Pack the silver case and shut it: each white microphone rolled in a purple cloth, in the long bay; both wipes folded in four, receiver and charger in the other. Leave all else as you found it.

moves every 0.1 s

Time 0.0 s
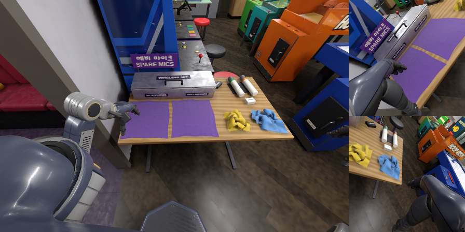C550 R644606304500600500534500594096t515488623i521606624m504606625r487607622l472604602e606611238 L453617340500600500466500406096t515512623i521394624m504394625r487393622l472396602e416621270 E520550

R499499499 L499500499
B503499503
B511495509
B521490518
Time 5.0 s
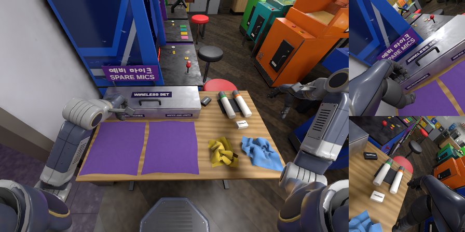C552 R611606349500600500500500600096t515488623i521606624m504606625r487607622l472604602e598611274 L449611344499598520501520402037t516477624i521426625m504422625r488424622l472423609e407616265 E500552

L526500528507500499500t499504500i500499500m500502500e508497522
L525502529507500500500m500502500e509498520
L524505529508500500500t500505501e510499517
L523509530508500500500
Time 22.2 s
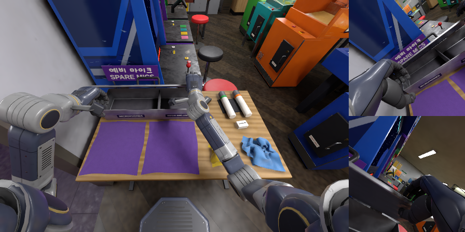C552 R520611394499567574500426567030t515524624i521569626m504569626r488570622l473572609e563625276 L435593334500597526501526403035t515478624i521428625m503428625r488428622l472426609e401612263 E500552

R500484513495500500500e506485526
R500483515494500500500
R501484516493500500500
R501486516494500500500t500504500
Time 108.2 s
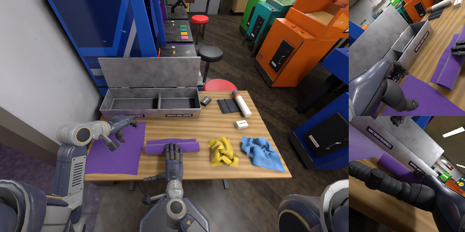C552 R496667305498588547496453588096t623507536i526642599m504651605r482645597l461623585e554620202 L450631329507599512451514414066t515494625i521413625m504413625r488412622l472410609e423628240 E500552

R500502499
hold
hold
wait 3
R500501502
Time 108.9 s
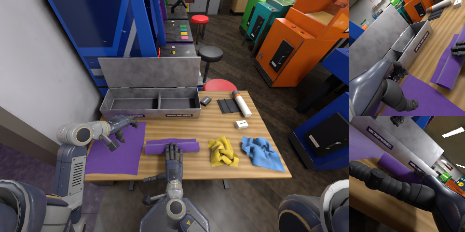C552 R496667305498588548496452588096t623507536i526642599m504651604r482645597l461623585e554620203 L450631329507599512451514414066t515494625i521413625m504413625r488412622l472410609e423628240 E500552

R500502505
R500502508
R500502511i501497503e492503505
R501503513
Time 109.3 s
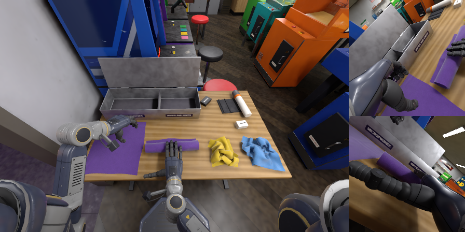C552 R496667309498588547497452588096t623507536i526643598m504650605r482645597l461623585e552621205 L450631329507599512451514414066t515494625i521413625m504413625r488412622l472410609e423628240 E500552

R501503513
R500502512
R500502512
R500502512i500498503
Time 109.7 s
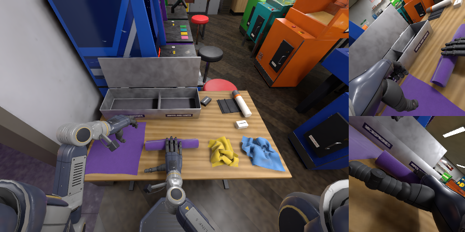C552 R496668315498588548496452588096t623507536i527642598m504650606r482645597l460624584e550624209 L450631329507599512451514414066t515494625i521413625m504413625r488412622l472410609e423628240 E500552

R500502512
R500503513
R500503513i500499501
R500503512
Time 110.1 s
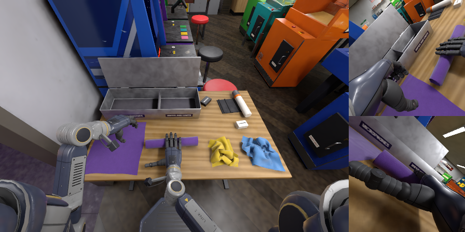C552 R496668321498588548496452588096t623507536i527644597m504650606r482645597l460624584e550626214 L450631329507599512451514414066t515494625i521413625m504413625r488412622l472410609e423628240 E500552

R500504512
R500504512i499500500
R501504512
R500503512e499504513
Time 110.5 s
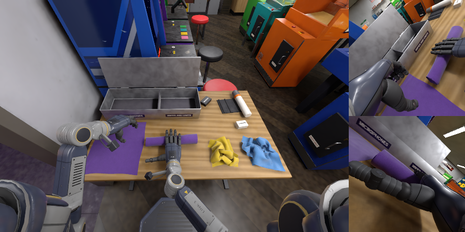C552 R495669327498588548496452588096t623507536i526645596m504650606r482645597l460623584e550629220 L450631329507599512451514414066t515494625i521413625m504413625r488412622l472410609e423628240 E500552

R500503513i500499501
R501503513
R501503512
R500503512
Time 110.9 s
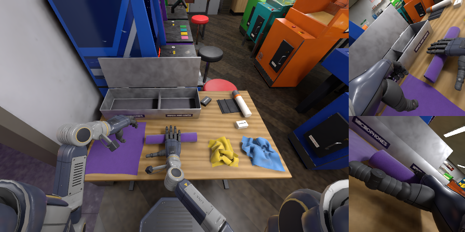C552 R495669333497588548496452588096t623507536i527644597m504650606r482645597l461623585e551631226 L450631329507599512451514414066t515494625i521413625m504413625r488412622l472410609e424628240 E500552

R500503512
R500503513
R500503512
R501503512i500501499
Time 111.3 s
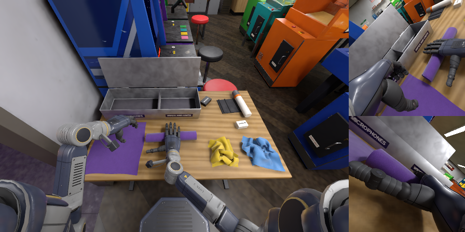C552 R495670338498588547496453588096t623507536i526643598m504650606r482645597l461623585e556632237 L450631329507599512451514414066t515494625i521413625m504413625r488412622l472410609e424628240 E500552

R501502512
R501502511e517499534
R500501509i500499501e513498529
R500500507e507498519
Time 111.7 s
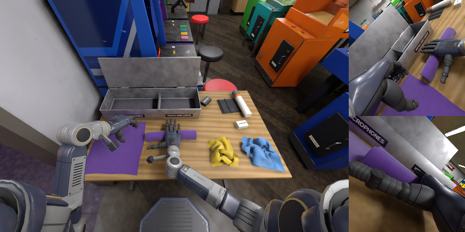C552 R495670343498588547496453588096t623507536i526643598m504650606r482645597l461623585e562632250 L450631329507599512451514414066t515494625i521413625m504413625r488412622l472410609e423628240 E500552

R500500504i500498502
R500500502i500498502
hold
hold
hold
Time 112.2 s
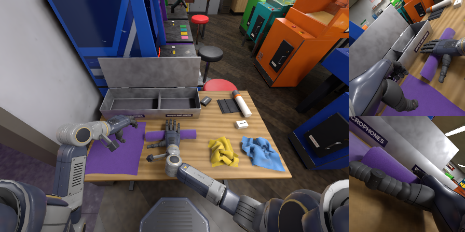C552 R495670344498588547496453588096t623507536i526641600m504650606r482645597l461623585e563632253 L450631329507599512451514414066t515494625i521413625m504413625r488412622l472410609e423628240 E500552

hold
R501492499
R501483499500500500500
R504474499499501500500
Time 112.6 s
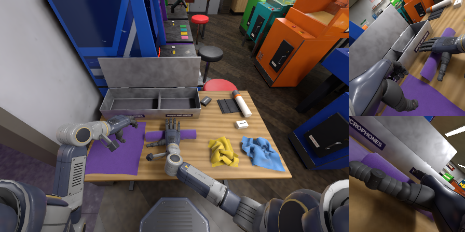C552 R495666344498589546496453588096t623507536i526641600m504650606r482645597l461623585e563632252 L450631329507599512451514414066t515494625i521413625m504413625r488412622l472410609e423628240 E500552

R508469497498501500500
R516469495497502500500
R523470495496502500500
R526473495496502500500
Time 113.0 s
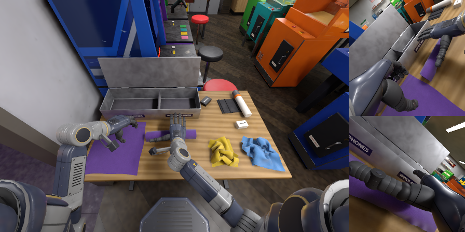C552 R502652342499591542499458591096t623507536i526641600m504650606r482645597l461623585e559633244 L450631329507599512451514414066t515494625i521413625m504413625r488412622l472410609e423628240 E500552

R526477495496503500500
R527479496496503500500
R528480496496503500500
R528481496496503500500
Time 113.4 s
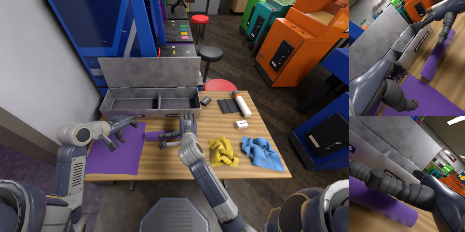C552 R514643340500593536503464593096t623507536i526641600m504650606r482645597l461623585e553632235 L450631329507599512451514414066t515494625i521413625m504413625r488412622l472410609e423628240 E500552

R529482496496503500500
R530483497496503500500
R531483497496503500500
R533484497496503500500
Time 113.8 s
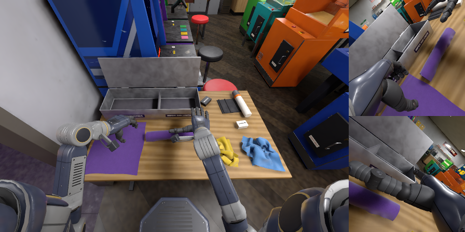C552 R527636339501595530507470595096t623507536i526641600m504650606r482645597l461623585e552632235 L450631329507599512451514414066t515494625i521413625m504413625r488412622l472410609e423628240 E500552

R534485497496503500500
R535487497496503500500
R536488497495503500500
R538489498495504500500
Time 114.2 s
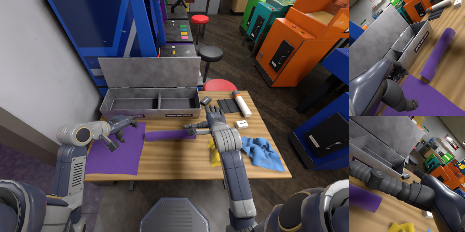C552 R543630338502597523511476597096t623507536i526641600m504650606r482645597l461623585e554633239 L450631329507599512451514414066t515494625i521413625m504413625r488412622l472410609e423628240 E500552

R538491498496504500500
R535494498497503500500
R531495498497502500500
R525497499497502500500
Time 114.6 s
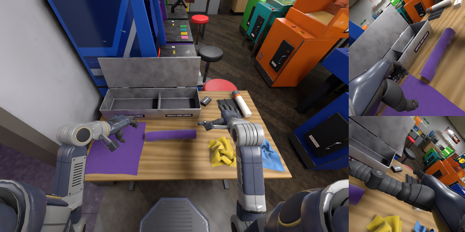C552 R557628337503598518515481597096t623507536i526641600m504650606r482645597l461623585e558633243 L450631329507599512451514414066t515494625i521413625m504413625r488412622l472410609e423628240 E500552

R517499499
R509500499
hold
hold
hold
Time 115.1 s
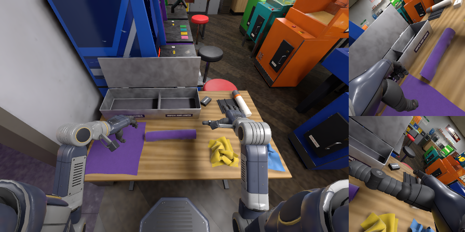C552 R560628337503598517516482597096t623507536i526641600m504650606r482645597l461623585e560633244 L450631329507599512451514414066t515494625i521413625m504413625r488412622l472410609e423628240 E500552

Rt499498504i499498503
Rt490488530i498490509m500494505r501498502l500500501
Rt469480557i497481516m500480514r502490510l501497504
Rt441480568i496473519m500472516r504476519l504494507
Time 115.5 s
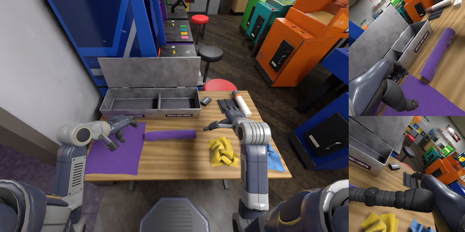C552 R560628337503598517516482597096t604490580i524627613m504636616r484638604l461621587e560633244 L450631329507599512451514414066t515494625i521413625m504413625r488412622l472410609e423628240 E500552

Rt416491556i497475515m500465513r504471519l508488512
Rt428501531i498484508r503480511l509487512
Ri499492503r501485506
hold
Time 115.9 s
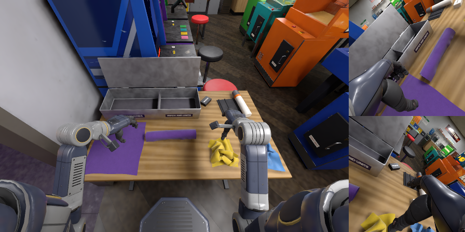C552 R560628337503598517516482597096t522487623i521604625m504607625r487610620l470608600e560633244 L450631329507599512451514414066t515494625i521413625m504413625r488412622l472410609e423628240 E500552

Rt491502500l502496502
L504499499500499500500t500504500i500496500m500496500r500496500l500497499
Rt495500500 L510499500501497500500
Rl501498501 L518501502502494499500l500497499
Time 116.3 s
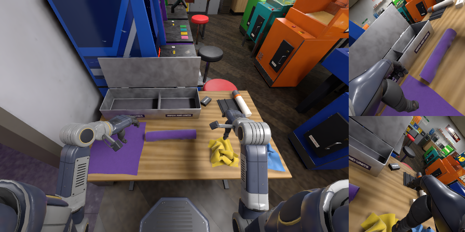C552 R560628337503598517516482597096t515488623i521601626m504607625r487607621l472604602e560633244 L453631330507599513454515412073t515497625i521409625m504409625r488409622l472408608e425629240 E500552

L526502503503491499500e530508496
L530501504503490499500e524505496
Re506499502 L530501505504489499500e506501497
L529503505504489499500e493499500
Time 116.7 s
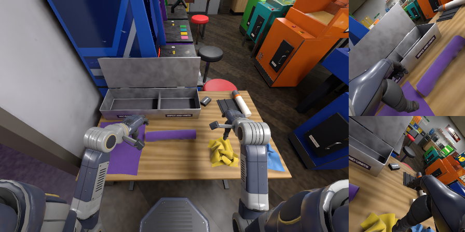C552 R560628337503598517516482597096t515488623i521601626m504607625r487607621l472602603e559633244 L466632332506598519469520407073t515497625i521409625m504409625r488409622l472407608e433631239 E500552

L529504504504490498500e491499505
L530504505503490498500e502501507
L530505506503490499500e519504505
L532507506503491500500
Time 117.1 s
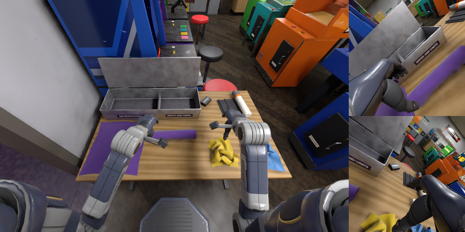C552 R560628337503598517516482597096t515488623i521601626m504607625r487607621l472602603e560633244 L479634335504597524484525404073t515497625i521409625m504409625r488409622l472407608e436631241 E500552

L533508506503491500500
L533510506503491500500
L531513506503491500500
L527515507503491500500
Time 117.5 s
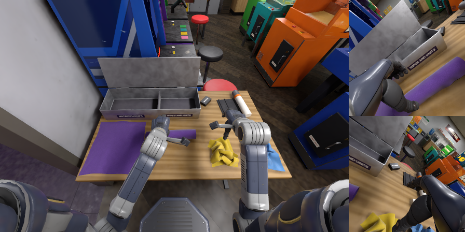C552 R560628337503598517516482597096t515488623i521601626m504607625r487607621l472602603e560633244 L493639338501596528497528404074t515497625i521409625m504409625r488409622l472407608e452633239 E500552

L520516506503491500500
L513518505502493500500e511499499
L506521505501496500500
L500523505501498500500
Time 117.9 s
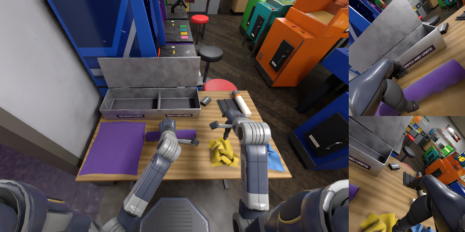C552 R560628337503598517516482597096t515488623i521601626m504607625r487607621l472602603e560633244 L498648341498595530505530405074t515497625i521409625m504409625r488409622l472407608e458632238 E500552

L498524504
L499521503
L499516501
R500499499 L499510500
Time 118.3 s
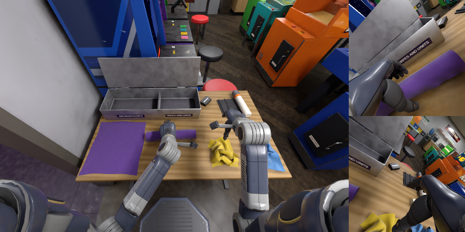C552 R560628337503598517516482597096t515488623i521601626m504607625r487607621l472602603e560633244 L497657343498595531505531405074t515497625i521409625m504409625r488409622l472407608e455632239 E500552

hold
hold
hold
Lt501497500i500505500m500504500r500504500l500504501
Lt501496500i500506500m500505500
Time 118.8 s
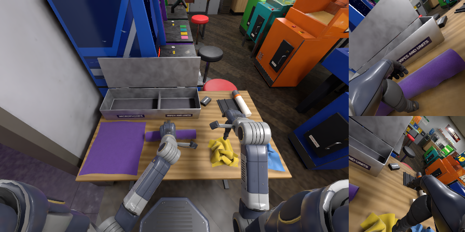C552 R560628338503598517516482597096t515488623i521601626m504607625r487607621l472602603e560633244 L498657343498595531505531405070t515496625i521412625m504411625r488411622l472409609e455632239 E500552

Li500506500m500505500r500504500l500505501
Lt500496500i500506500m500505500r500504500l500507500
Lt500496500i500505500m500505500r500505500l500506500
Lt500496500i500505500m500505500r500505500l500505500
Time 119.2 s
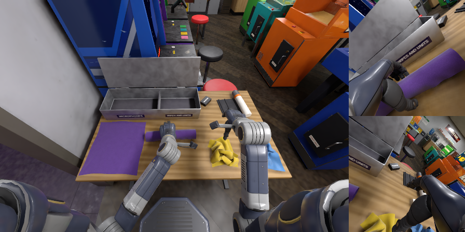C552 R560628337503598517516482597096t515488623i521601626m504607625r487607621l472602603e560633244 L497657343498595531505531405059t515492625i521419625m504417625r488416622l473417609e455632239 E500552

Lt500496500i500505500m500505500r500505500l500506500
Lt500496500i500505500m500505500r500505500l500506500
Lt500496500i500505500m500505500r500505500l500505500
Lt500496500i500505500m500505500r500505500l500506500
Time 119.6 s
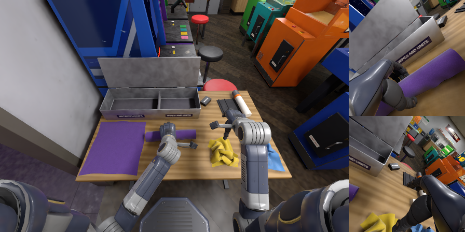C552 R560628337503598517516482597096t515488623i521601626m504607625r487607621l472602603e560633244 L497657343498595531505531405048t515487625i521425625m504423625r488422622l473424609e454632239 E500552

Lt500495500i500505500m500505500r500505500l500505500
Lt500495500i500505500m500505500r500505500l500505500
Lt500495500i500505500m500506500r500505500l500505500
Lt500494500i500506500r500506500l500505500
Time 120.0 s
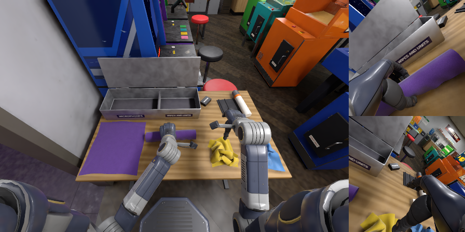C552 R560628337503598517516482597096t515488623i521601626m504607625r487607621l472602603e560633244 L497657343498595531505531405044t515486625i521428626m504428626r488428622l473431609e454632239 E500552

Lt500499500i500506500m500506500r500506500l500505500
Li500507499m500507499r500506499l500505500
Li500502499m500507499r500507499l500505500
Lm500507499r500506499l500505500
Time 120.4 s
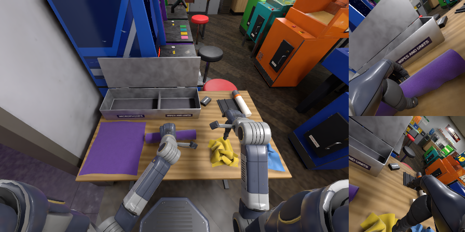C552 R560628337503598517516482597096t515488623i521601626m504607625r487607621l472602603e560633244 L497657343498595531505531405044t516490625i521431625m503432626r488433622l473437609e455632239 E500552

Lt499496500m501507499r500506500l500505500
Lt499490499i500503500m501503499l500498500
Lt500480497i500508498m501505497
Lt501469495i500513497m500507497r500505498
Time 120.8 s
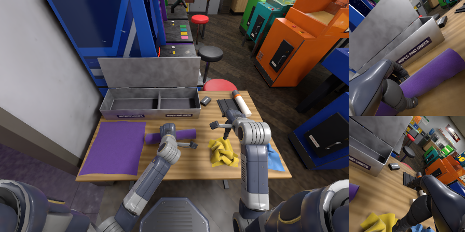C552 R560628337503598517516482597096t515488623i521601626m504607625r487607621l472602603e560633244 L497657343498595531505531405043t516490625i521431625m504432626r487434623l473436609e455632239 E500552

Lt501468494i500514496m500509497r500506498
Ll500501500
Li500515496
Lt501468494
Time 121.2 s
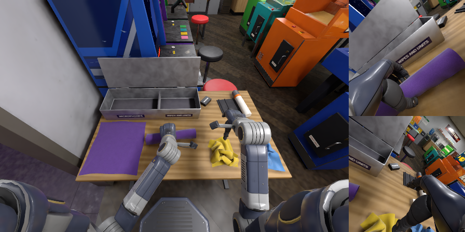C552 R560628338503598517516482597096t515488623i521601626m504607625r487607621l472602603e560633244 L497657343498595531505531405042t516489625i521431625m504433626r487434622l473437609e455632239 E500552

hold
Lm501510497
hold
hold
hold
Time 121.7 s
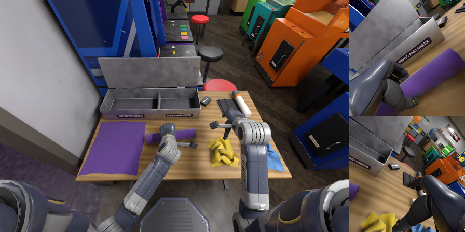C552 R560628338503598517516482597096t515488623i521601626m504607625r487607621l472602603e560633244 L497657343498595531505531405042t517489625i521431625m504433626r487434622l473437609e455632239 E500552

hold
L500492500
L499482500
L498472499i499515496l500501500e512498500
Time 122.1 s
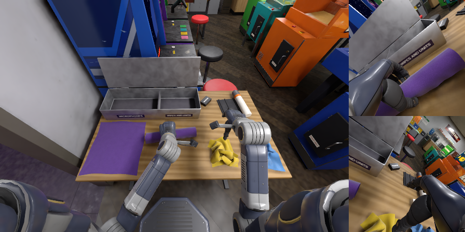C552 R560628337503598517516482597096t515488623i521601626m504607625r487607621l472602603e560633244 L497652343498595531505531405042t517490625i521432625m504433626r487434622l473437609e457632238 E500552

L497466499t500467493r501505498e515498501
L491465500
L485468502i499516496
L477470506500501500500
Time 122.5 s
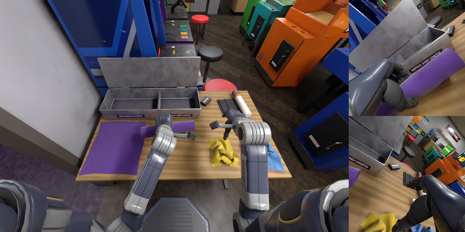C552 R560628337503598517516482597096t515488623i521601626m504607625r487607621l472602603e560633244 L493638344498595531505531405042t517489625i521431626m504433626r487435622l473438609e463631239 E500552

L470472509t500467493m500510496r500504499
L466476510t500466493m500511496l500501500e524494505
L465481511i500517495e531491507
L467485513501501500500e533488511
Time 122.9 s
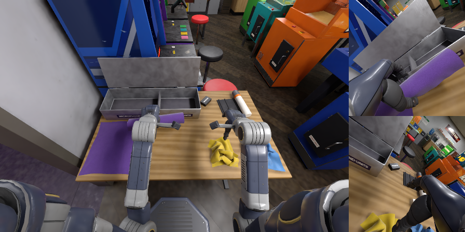C552 R560628337503598517516482597096t515488623i521601626m504607625r487607621l472602603e560633244 L478629349499595530504530405042t517489625i521431626m504433626r487435622l473439609e474628241 E500552

L470490514e531487516
L474493513500501500500e526487518
L478494512e522488520
L480494512e539475522
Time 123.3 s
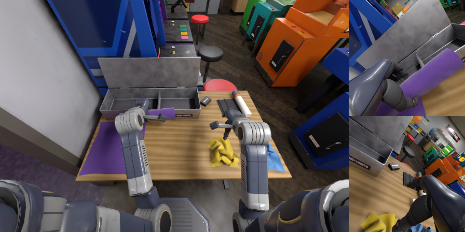C552 R560628337503598517516482597096t515488623i521601626m504607625r487607621l472602603e560632244 L467626355499595530503530405042t517489625i521431626m504433626r487435622l473439609e486623249 E500552

L484495509501500500500e561452523
L493498503e554449517
Le526472507
hold
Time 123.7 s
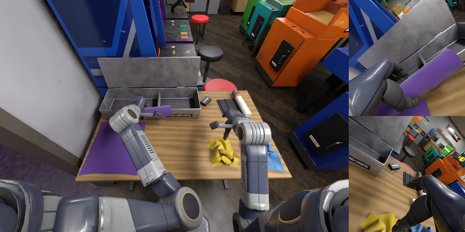C552 R560628337503598517516482597096t515488623i521601626m504607625r487607621l472602603e559633244 L464625357499595531503531405042t517489625i521431626m504433626r487435622l473439609e504606256 E500552

L499499499
hold
hold
hold
hold
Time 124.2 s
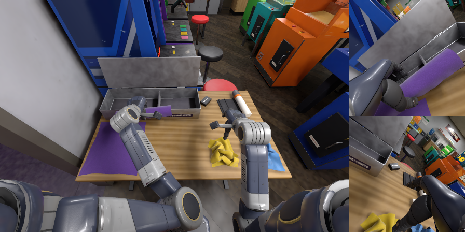C552 R560628337503598517516482597096t515488623i521601626m504607625r487607621l472602603e560633244 L464625357499595531503531405042t517489625i521431626m504433626r487435622l473439609e505606256 E500552

hold
hold
hold
Lr501504499
hold
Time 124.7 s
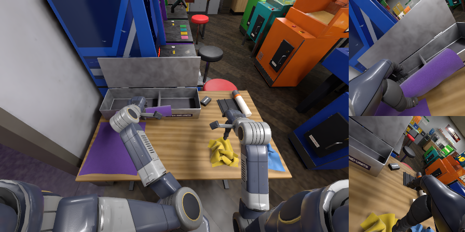C552 R560628337503598517516482597096t515488623i521601626m504607625r487607621l472602603e560633244 L465625357499595531503531405042t517489625i521431626m504433626r487435622l473439609e505606256 E500552

hold
hold
hold
hold
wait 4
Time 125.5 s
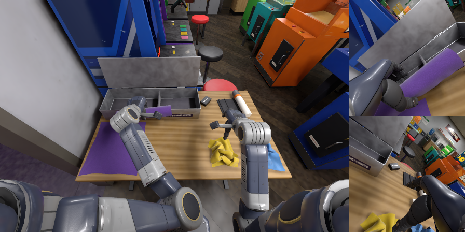C552 R560628337503598517516482597096t515488623i521601626m504607625r487607621l472602603e560633244 L465625357499595531503531405042t517489625i521431626m504433626r488435622l473439609e505606256 E500552

hold
hold
hold
hold
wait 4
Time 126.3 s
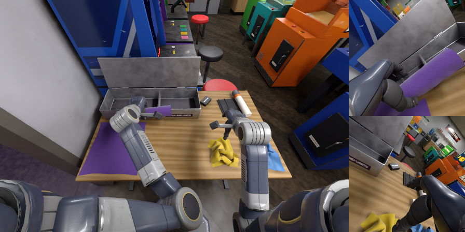C552 R560628337503598517516482597096t515488623i521601626m504607625r487607621l472602603e560633244 L465625357499595531503531405042t517489625i521431626m504433626r488435622l473439609e505606256 E500552

hold
hold
hold
hold
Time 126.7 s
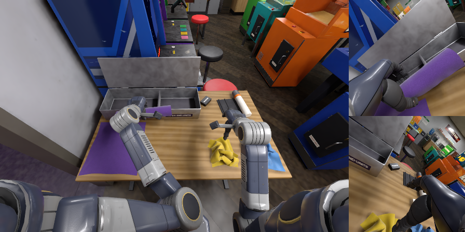C552 R560628337503598517516482597096t515488623i521601626m504607625r487607621l472602603e560633244 L465625357499595531503531405042t517489625i521431626m504433626r488435622l473439609e505606256 E500552

hold
hold
hold
hold
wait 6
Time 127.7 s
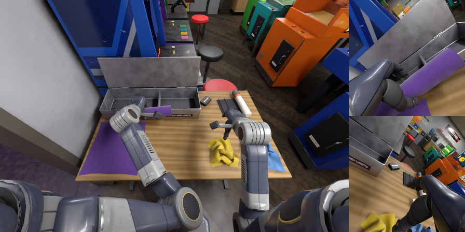C552 R560628337503598517516482597096t515488623i521601626m504607625r487607621l472602603e560633244 L465625357499595531503531405042t517489625i521431626m504433626r488434622l473439609e505606256 E500552

hold
hold
hold
hold
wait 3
